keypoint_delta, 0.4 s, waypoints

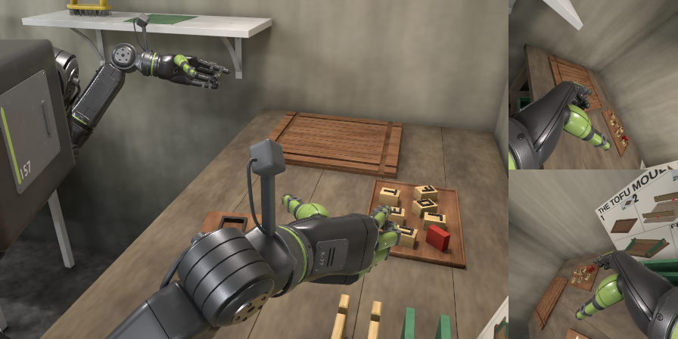R 100 295 494, 10 23 97, 99 11 -13, 96, tips 15 -12 123, 21 106 124, 4 106 125, -13 107 122, -28 104 102. L -109 294 1149, 78 14 -61, -59 -17 -79, 85, tips 15 12 123, 18 -105 124, 4 -71 117, -13 -76 120, -27 -88 108. Base. Camera 538, 0 44 90, 100 0 0

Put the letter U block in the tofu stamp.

R500500500 L500500500508502511492497489t500500500i497500500m502528460r503537451l506551455
